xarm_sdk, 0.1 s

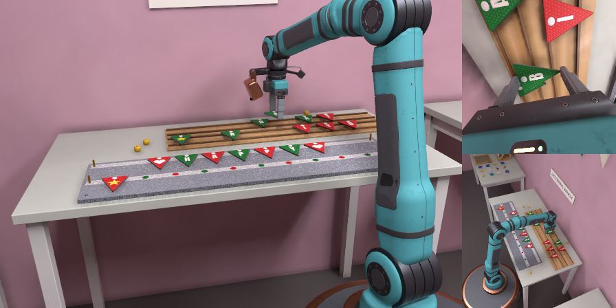R 719 -15 65, 0 -1 -100, -98 20 0, 82. Camera -554 694 499, 86 -36 -38, -39 -92 -3
arm.set_servo_cartesian([719.3, -15.4, 64.9, -179.9, -0.3, -101.8])
arm.set_gripper_position(632)

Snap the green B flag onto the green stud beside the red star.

arm.set_servo_cartesian([688.4, 51.3, 66.6, -179.9, -0.1, -101.8])
arm.set_gripper_position(556)
